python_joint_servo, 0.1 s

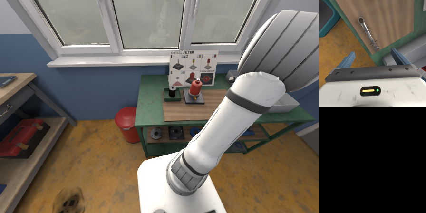R joints 59 11 111 0 42 -115, 322 -436 186, 14 -23 -96, 81 -53 24, 110. Torso joints 432. Camera -1 131 640, 63 -16 -76, -24 -97 0
arm.servo_j([1.030, 0.198, 1.934, -0.001, 0.740, -2.007])
arm.gripper.move(0.110)
torso.move(0.432)

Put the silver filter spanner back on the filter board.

arm.servo_j([1.027, 0.149, 1.973, -0.007, 0.713, -1.945])
